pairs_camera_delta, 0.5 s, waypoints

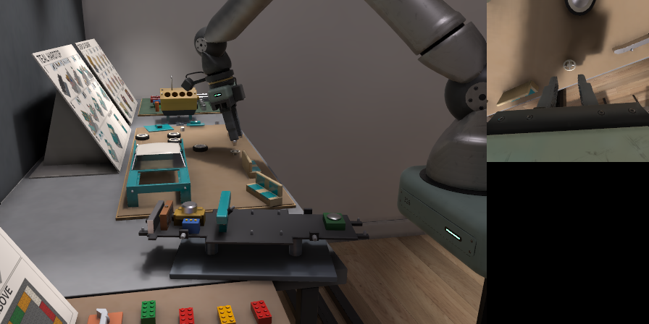R -19 -70 1092, 26 94 24, 20 -30 93, 32. Base. Camera 323, 0 -95 -30

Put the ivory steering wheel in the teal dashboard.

position x=+0 y=+9 z=+8 rotation rx=-0.3 ry=-1.0 rz=+0.0
